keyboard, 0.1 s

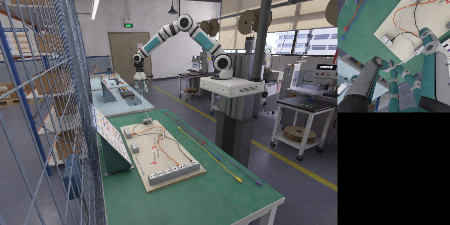R -226 329 1365, 0 100 0, -96 1 -27, 7, tips 0 -11 145, 89 -29 145, 6 9 145, -7 10 145, -100 -33 140. Base. Camera 1443, -1 36 93, 100 4 0

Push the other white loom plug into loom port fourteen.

> a16 f3 s17 e1 x7
